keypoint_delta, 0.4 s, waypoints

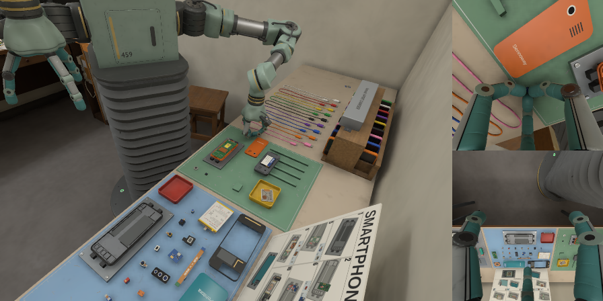R -352 270 485, 0 100 0, 89 0 45, 142, tips 0 -82 147, 71 41 147, -71 41 147. L 134 582 780, 0 100 0, -55 0 -83, 6, tips 0 10 133, 10 -6 133, -10 -6 133. Base. Camera 584, 4 65 76, 100 -6 0

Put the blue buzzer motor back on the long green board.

R500500500 L500471500504500506497500495t500498498i497502497m504502497 B500500500
